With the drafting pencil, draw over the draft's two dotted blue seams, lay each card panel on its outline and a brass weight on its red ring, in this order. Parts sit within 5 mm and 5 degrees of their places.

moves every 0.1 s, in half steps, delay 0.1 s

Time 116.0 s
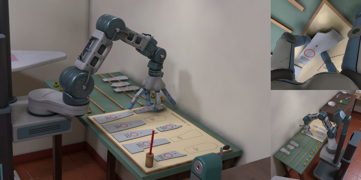C521 R531687691500600500536500407045t500470658i616500645m500533657r388500647e479587656

Rt500496500m500504500
Rm500503500
Rt500497500i504500497m500501500r494500496
Ri506500495m500499500r491500494
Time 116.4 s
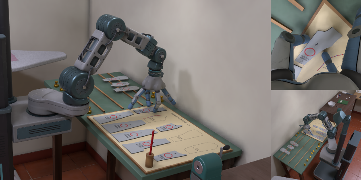C521 R531687691500600500536500407053t500465658i617500644m500537658r387500647e479587655

R501498502i506500495r491500493
R499488503i505500496r493500494
R496476505
R483470520i502500498
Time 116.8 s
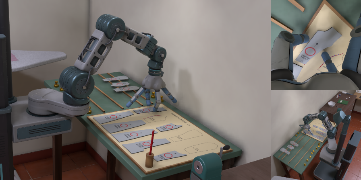C521 R531686691500600500536500407053t500464658i622500640m500536657r378500640e479587655

R467472540t500494500m500506500r498500498
R450482560
R441490572500502500500r499500499e476496524
R437494578
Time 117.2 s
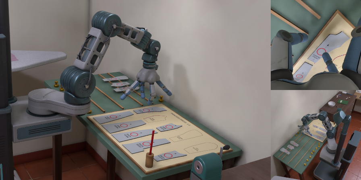C521 R521680703500600500535500406063t500459658i624500638m500541658r376500638e473584659

R436496579500502500500
R437500583
R443500584502502499500
R448500586
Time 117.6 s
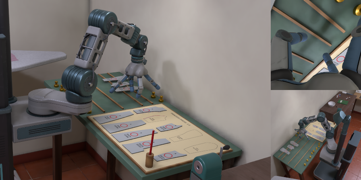C521 R510680719501600500534499406064t500458658i624500638m500542658r376500638e470584665

R452500589502502499500
R456500593
R462500595499502498500
R467502596e496526570
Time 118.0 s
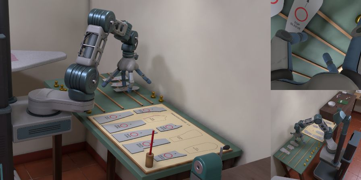C521 R500680738502600500532500405064t500458658i624500638m500542658r376500638e468585677

R470500597502502499500
R473500594
R477500589502502499500
R479500577
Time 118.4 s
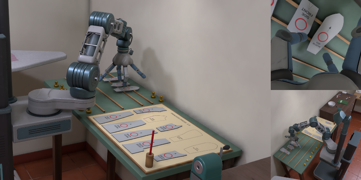C521 R493680759502600500531499405064t500458658i624500638m500542658r376500638e468591693

R484500560
R488500542
R493500529
R496500514
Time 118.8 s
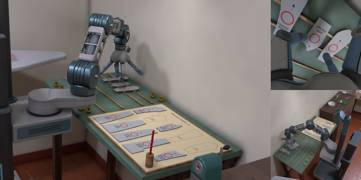C521 R490680771502600500530499405064t500458658i624500638m500542658r376500638e466595705

hold
R502500499
hold
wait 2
R498512501
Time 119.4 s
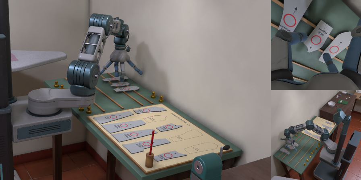C521 R490680772503600501530500405064t500458658i624500638m500542658r376500638e466595706

R498526501501500497500
R498536501
R500536500
R500530500
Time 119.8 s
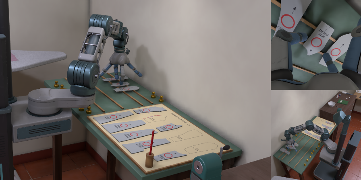C521 R490685772504600501530500405064t500458658i624500638m500542658r376500638e466597707

R500520500t500506500m500495500
R500508500
Rt500506500m500495500
Rt500506500m500495500
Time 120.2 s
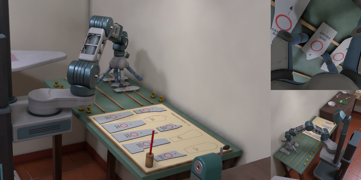C521 R490690772504600501530500405057t500463658i624500638m500539658r376500638e466598708

Rt500503499m500496499r501500501
Ri497500503m500495498r504500503
R500498500i496500504m500494498r505500505
R500486500i495500504m500495498r506500505
R502470495500498500500t500503499i496500503r507500505
